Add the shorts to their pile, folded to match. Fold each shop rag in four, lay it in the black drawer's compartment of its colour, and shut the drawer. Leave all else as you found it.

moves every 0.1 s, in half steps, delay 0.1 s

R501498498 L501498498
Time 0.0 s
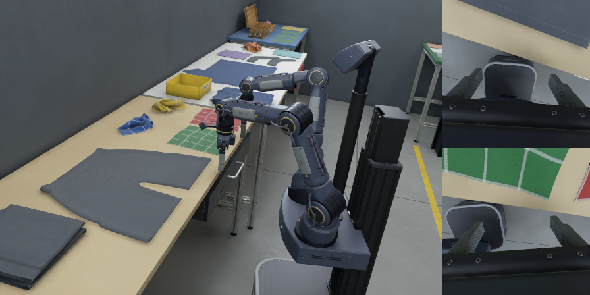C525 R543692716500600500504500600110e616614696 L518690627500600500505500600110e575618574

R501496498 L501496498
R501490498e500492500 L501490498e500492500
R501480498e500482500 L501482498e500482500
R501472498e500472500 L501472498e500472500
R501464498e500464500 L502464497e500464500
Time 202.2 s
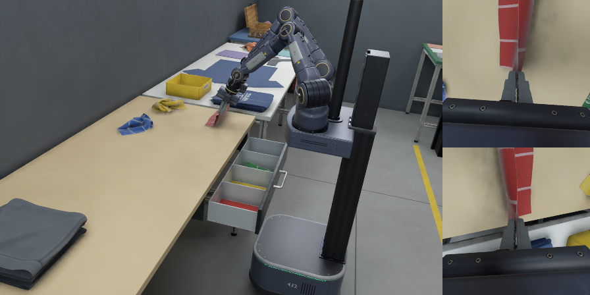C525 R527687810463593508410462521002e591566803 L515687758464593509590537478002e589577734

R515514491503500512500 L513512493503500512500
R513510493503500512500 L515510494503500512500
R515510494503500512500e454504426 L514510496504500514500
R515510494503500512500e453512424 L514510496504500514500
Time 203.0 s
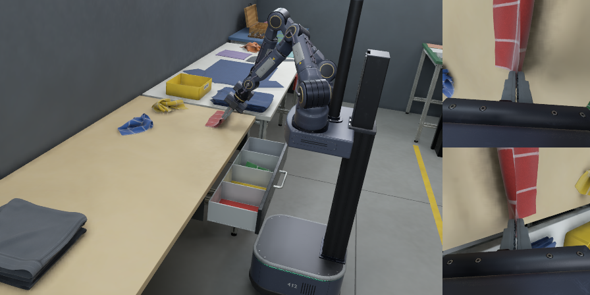C525 R533692809447584511418446519002e575569779 L521692757448584513582554481002e596579737

R514510496503500512500 L515510494504500514500
R514510496503500512500 L514510496504500514500
R515510497503500512500 L514510496503500512500
R515510494503500512500 L514510496503500512500
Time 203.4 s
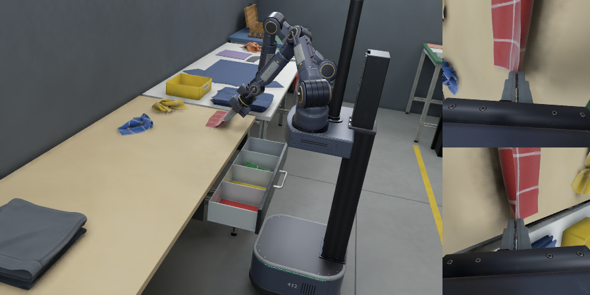C525 R535694808440579513423438518002e570574775 L523694756440579515577561482002e599582739

R515510494503500512500 L515510494503500512500
R515510494504500514500e475536490 L515510494503500512500e520522513
R517510495504500514500e475540493 L517510495503500512500e523524513
R517510495503500512500 L517510495502500514500e527526514
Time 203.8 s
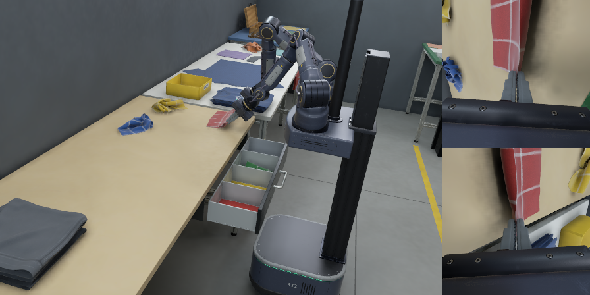C525 R538697808433573515429431516002e566582774 L526697755434573516571568483002e604586742

R517510495503500512500 L518510494502500514500e527528514
R518510494503500512500 L518510494504500514500e530528514
R518510494503500512500 L517510495504500511500e523526510
R515510494503500510500 L515508497504500511500e512520507
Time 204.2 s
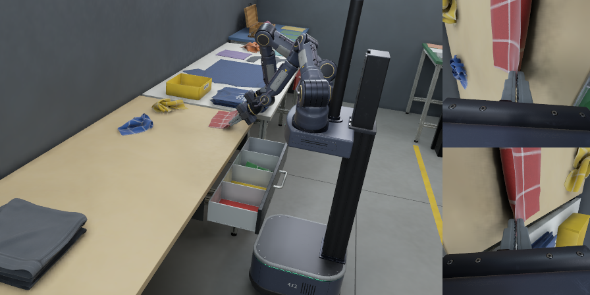C525 R542699807427566516435425515002e562589776 L530699755427566518565575485002e610592745

R512506494504500508500 L512506494503500510500e503514505
R509502495502500507500 L509504495e498510503
R507502498 L505502497500500503500e499504502
R503500500 Le497500500
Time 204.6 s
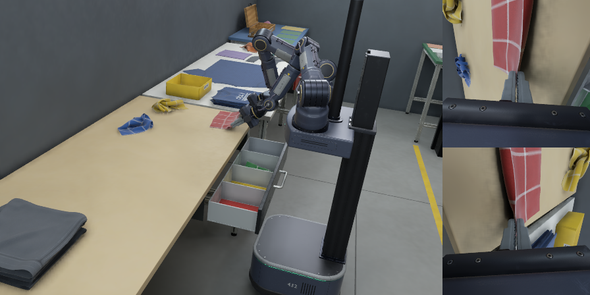C525 R544700806424562517439422514002e561593777 L532700754424562518561578486002e610593745

hold
hold
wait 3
R501498498500500500513 L501498496500500500514
hold
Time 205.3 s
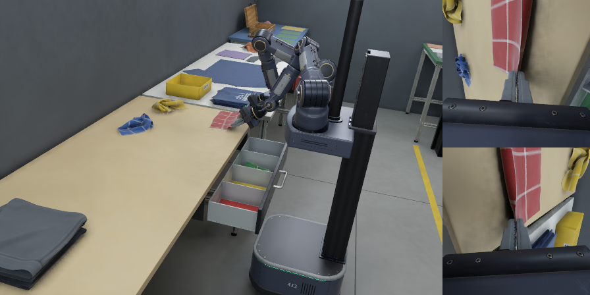C525 R544701807423562517440421514002e561594777 L532700754424562518560578486002e610593745

hold
L501500498
hold
hold
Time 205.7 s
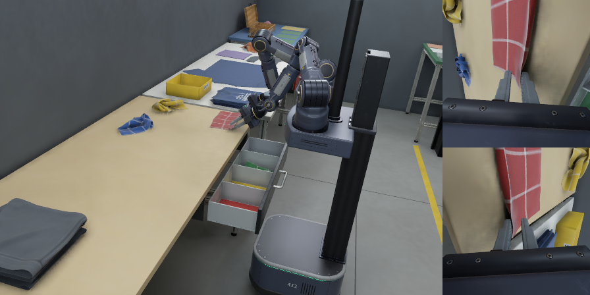C525 R544701807423562517440421514015e561594777 L532701754424562518561578486016e610593745

L501498498
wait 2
R508492496 L514488496
R515488494500500500503 L526478493500500500504
R522482492 L535470492
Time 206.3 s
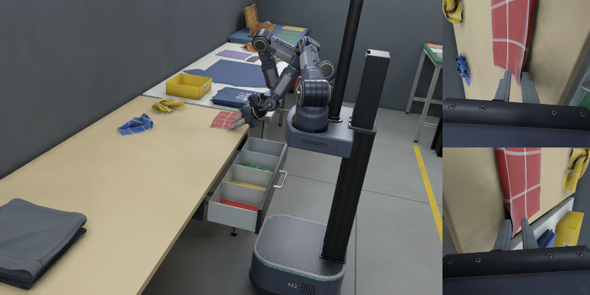C525 R545700806423562517440421514015e561594777 L533699754424562518561578486016e611593745

R525478491500500500504 L533468490501498498507
R525476494 L522472495501492493500
R522476495500500500503 L507480498498486486510
R517480498499502494500 L496486502498484480500
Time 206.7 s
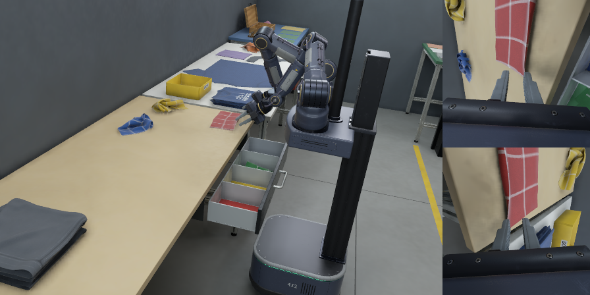C525 R550695805423562517440422514022e562590778 L538693753426566514565575489026e619586741

R510482500497502490500 L496488505501486480503e528498494
R506484502497502490500 L498490509502488481500e473470489
R503486502497502490500 L498488506500488484500e370420464
R499486504499502489505 L493486499498486483503e346416453
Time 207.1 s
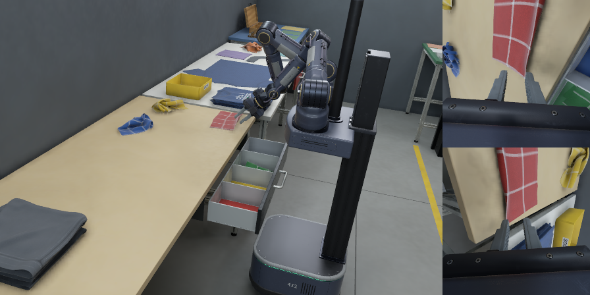C525 R552692806428567517435426516022e566582776 L538691755435575508575566495029e611578738

R495486503497502488500 L491484498498484483500e376442450
R501484506497502488503 L498486503499486482503e405464456
R502482507496502486500 L496484505499484482500e406472454
R501482506497502485500 L495486503498484480503e414482455
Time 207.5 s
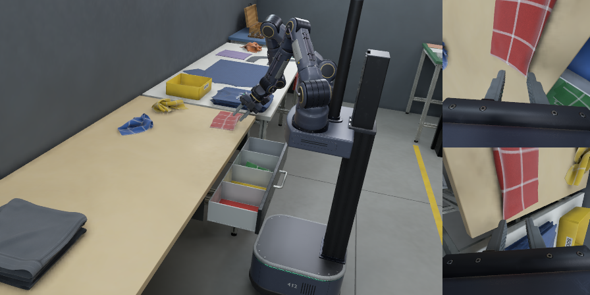C525 R551690807434573516429432518030e569576775 L537689755443582501582557503035e593570731

R499484504498502486500 L496486505498484480500e424488458
R499484504497502488505 L496484505501484480500e434494461
R499484504496502486500 L497486508502482484500
R501482506496504486503 L497488510504480485504
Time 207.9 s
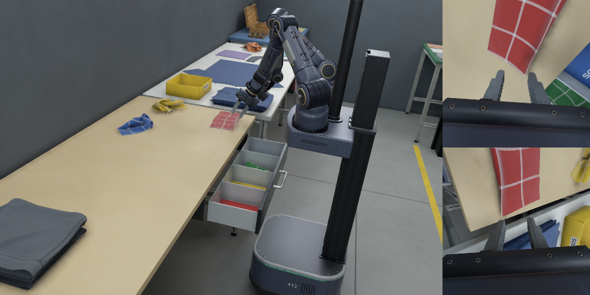C525 R550687809441579515423439521035e576567774 L535686756455589495588545512038e578567722

R501482506497504488500 L497490513506480489500
R501482506496502486500 L496492512506478492500
R501482506496502486500 L497492513505476494500
R501482508494504488500 L497492513505476494500
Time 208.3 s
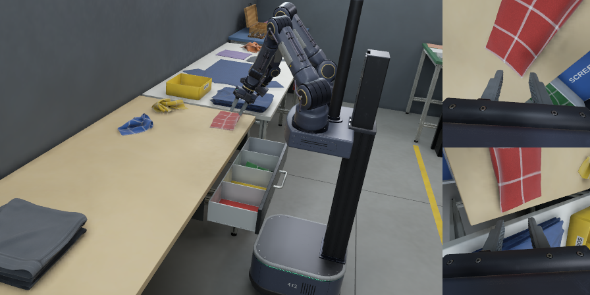C525 R550683810450585514418448525038e584560776 L534684759463592491588538528042e571568718

R502480507493504489500 L499492514508476493500
R501478511495504491500 L499494512507480495503e475510490
R501484508e546486552
Re531496542
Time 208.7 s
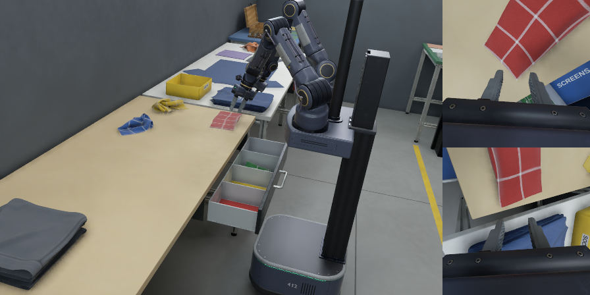C525 R550679813457589512415455529038e597553788 L534683762468594490584533543042e566570717

Re521502532 L501498498
Re517504526
R502498497498500499500 L500496500501496498500
R503490500494502495500 L499496507504488495500
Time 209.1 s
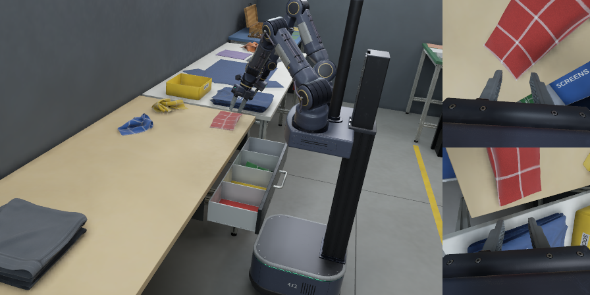C525 R550679813457590512415456529038e601553794 L534683762469594490584533543045e566570717

R501480508492504491503 L499494512505480494500
R502474517492506491500 L499492514507476495500e478512493
R502474517492506491500 L496490515508476493503e472514490
R501474511492504491500 L494492513508476493500e478514493
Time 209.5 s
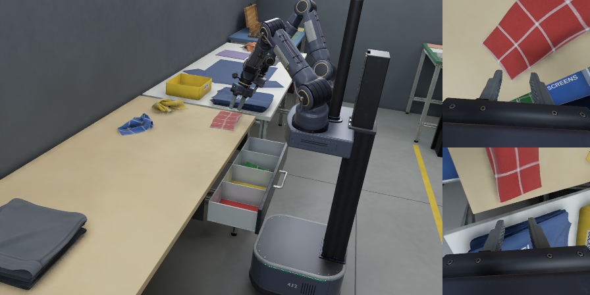C525 R551676815463592508414462534038e612555805 L533682765474596489578528555045e564571716

R500474510492504491503 L496492512506476492500
R500476510492504491503 L499492514506478492500
R500476510492504491500 L499490514508478493500
R501476511492504491500 L499492514507476495500
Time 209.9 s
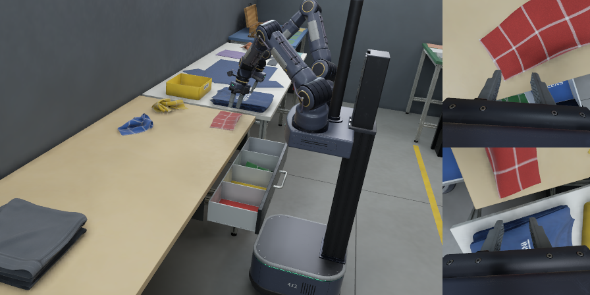C525 R551670819470595503413471539041e621556812 L532680769481598490568520570048e560574715

R503474510490506490500 L498490516505476494503e481516498
R501474511490506490500 L498490516506476492500e475520493
R501476511492504491500 L496492515508476493500e475518490
R503476512492504491500 L497492513508478493500
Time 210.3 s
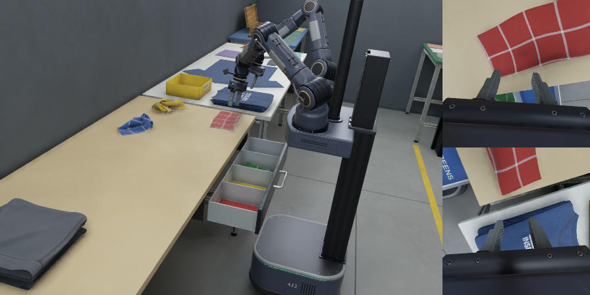C525 R551666821476597498412479544041e623557813 L532678772487599491557515581051e557576714

R503474512492506491500 L498490516508478493500
R501474511490506490500 L498490516506476492500e484518498
R503476510490506490500 L498492516505476494503e481520495
R501476511492504491500 L496492515507476495500e482518494
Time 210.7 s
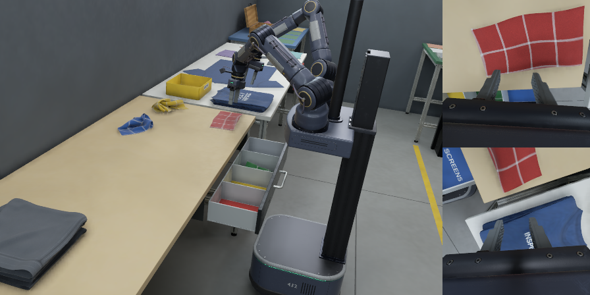C525 R551660824484598492413489549041e623558814 L531677776494600495542508591051e553580713

R503476510492504491500 L497492513507478495504e485516496
R503476510492504491500 L497492513506478492500e487516497
R501480508493504492500 L499490512505482494500e487516497
R501484506495504493500 L498492509505486497500
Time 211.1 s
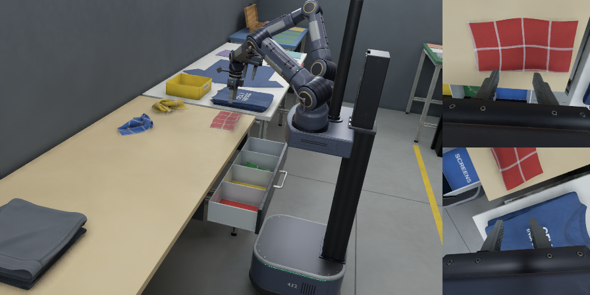C525 R551656827489599487414497551041e623558815 L530675779499600498529503596055e550582712

R502488501 L501496506504490498500
R503492500498500499500
L501498498
R501498498
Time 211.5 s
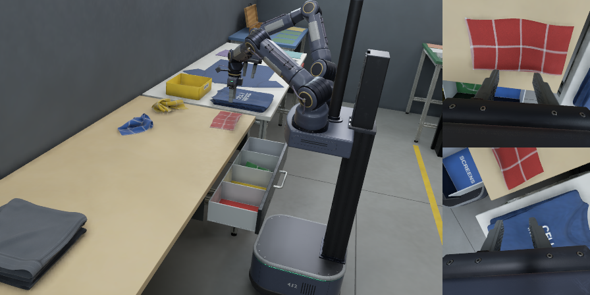C525 R551655827491598485415500552041e622559815 L530675781500600500523500597055e549584712

hold
hold
L497514500
L490530503500498500497
L483550505
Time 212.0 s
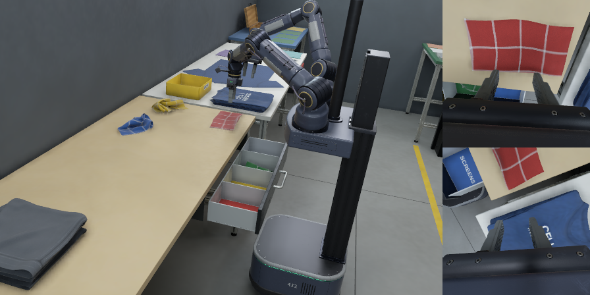C525 R551655827491598485415500552041e622559816 L529678781500600499523501597055e549586713

L479560507500498500500
L479568507500498500500
L479568507502498501500
L481568508502498501500
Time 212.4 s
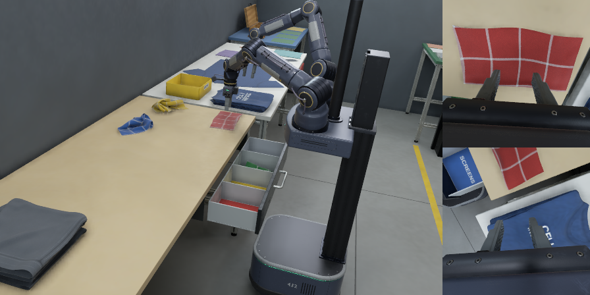C525 R551655827491598485415500552041e622559816 L525689783500600499521501598052e547594716

L484564508502496501500e500554523
L488554506
L494536501500500500497
L498518499
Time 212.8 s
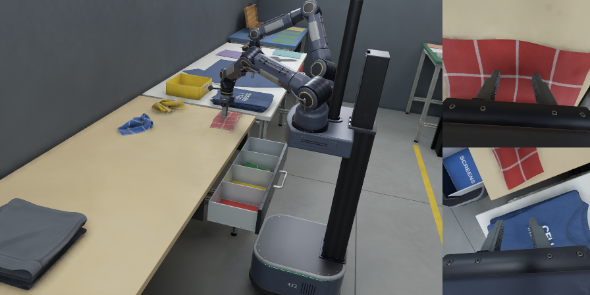C525 R551655827491598485415500552041e622559816 L521702784500600500520500598052e546605720

hold
hold
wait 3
L501500496
L501502496
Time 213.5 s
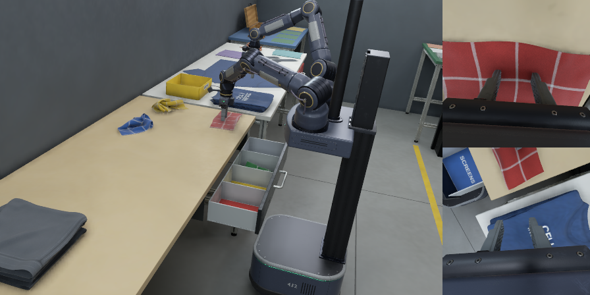C525 R551655827491598485415500552041e622559816 L521703785500600499520501598049e546607720

L500504497
L501506498
L501506498
L502506497
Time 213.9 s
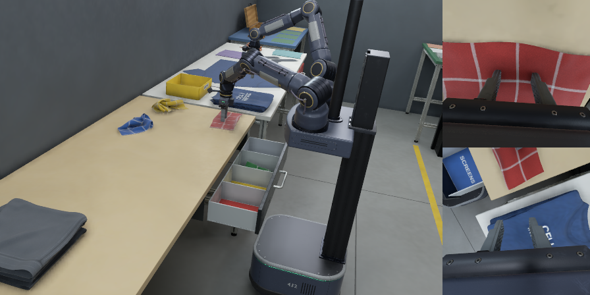C525 R551655827491598485415500552041e622559816 L521704784500600500520500598049e546608720

hold
hold
L502506497500500500494
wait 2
L502504497
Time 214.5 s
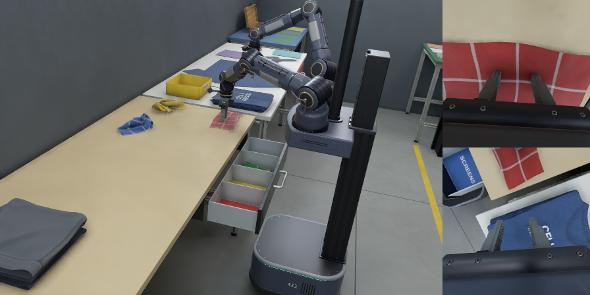C525 R551655827491598485415500552041e622559816 L521704784500600500520500598044e546607720

hold
hold
L502504497500500500494
hold
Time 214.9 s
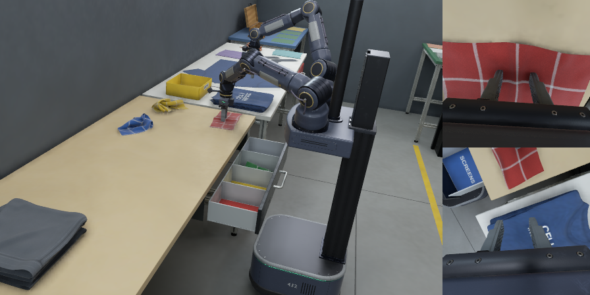C525 R551655827491598485415500552041e622559816 L521704785500600500520500598038e546607720

hold
L502506497
L502506497500500500494
hold
L504504495
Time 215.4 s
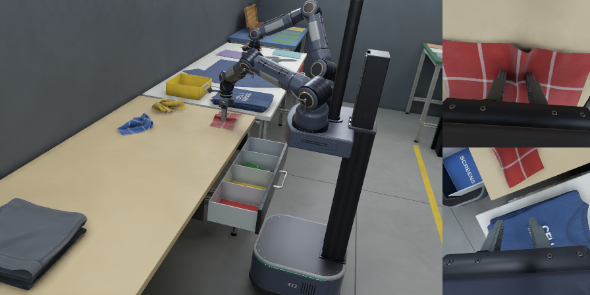C525 R551655827491598485415500552041e622559816 L521704785500600500520500598032e546607720

hold
L504504495500500500495
hold
L502506497
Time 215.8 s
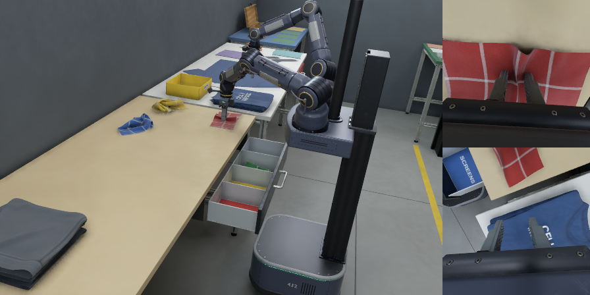C525 R551655827491598485415500552041e622559816 L521704785500600500520500598027e546607720

hold
L502504497498500499493
hold
hold
hold
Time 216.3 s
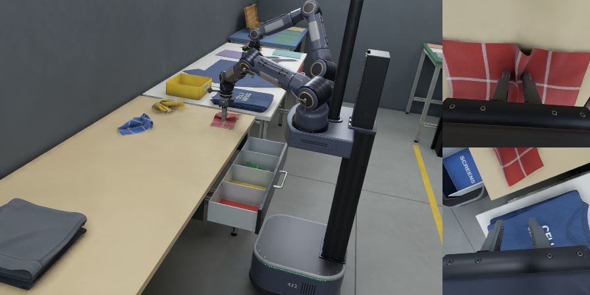C525 R551655827491598485415500552041e622559816 L521704785500600500520500598021e546608720

L502506497500500500495
hold
hold
L504504495
L504504495500500500494
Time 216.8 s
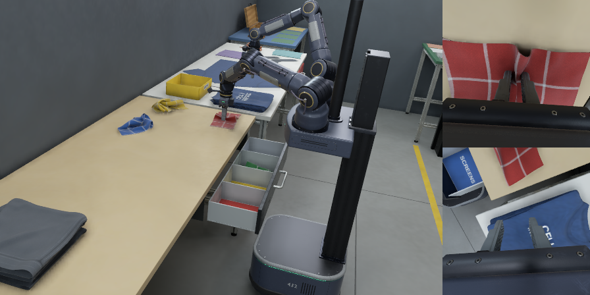C525 R551655827491598485415500552041e622559816 L521704785500600500520500598016e546608720

hold
hold
hold
L501506496500500500496
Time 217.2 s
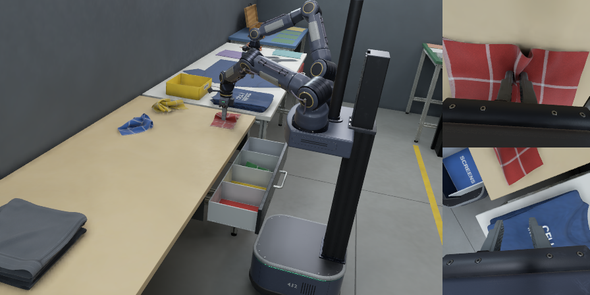C525 R551655827491598485415500552041e622559816 L521704785500600500520500598012e546607720

hold
hold
L502504497
L502504497500500500495
L501504496500500500495
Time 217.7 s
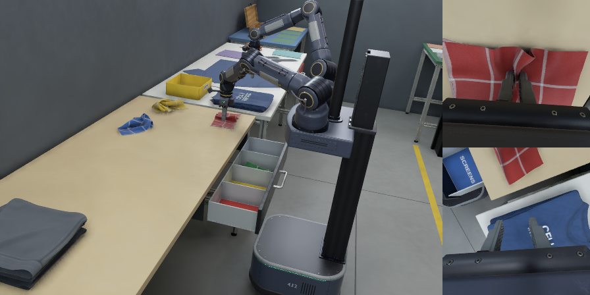C525 R551655827491598485415500552041e622559816 L521704785500600500520500598009e546607720

hold
hold
hold
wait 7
L504486495
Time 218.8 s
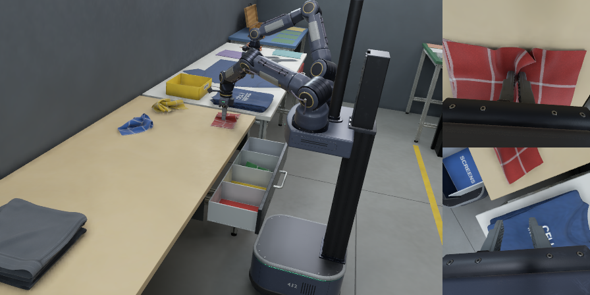C525 R551655827491598485415500552041e622559816 L521704785500600501519499598007e545607720

L505472494
L505454494499502502500
L508442493
L507430495
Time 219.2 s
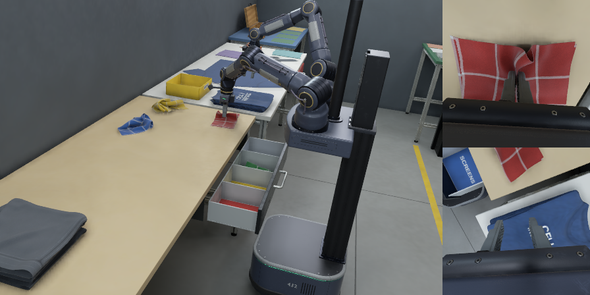C525 R551655827491598485415500552041e622559815 L522696784500600500520500598004e546601718

L506430492500500500490
L505430491
L506432489e508458486
L507438485e510458485
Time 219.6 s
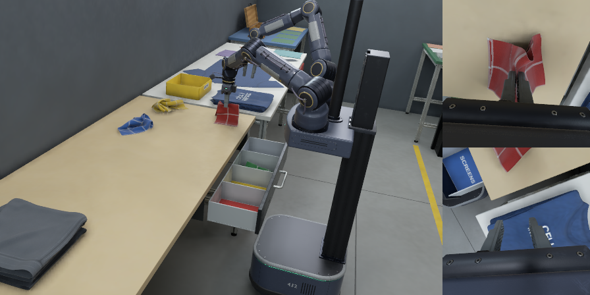C525 R551655827491598485415500552041e622559816 L523684783499600500520500598003e546594715

L507446478
L507458465
L506468454
L505478445498502499500
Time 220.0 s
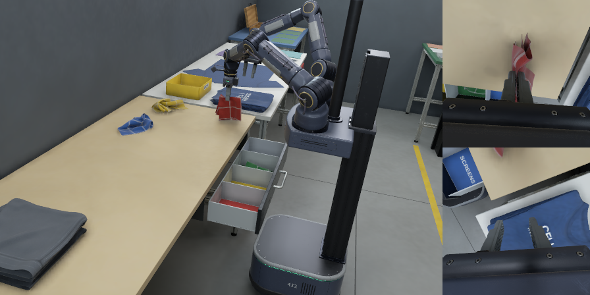C525 R551655827491598485415500552041e622559815 L524673776499600500520500598003e547583708

L507486437
L508494432500502500500
L507496429e497464449
L507496427e501464450
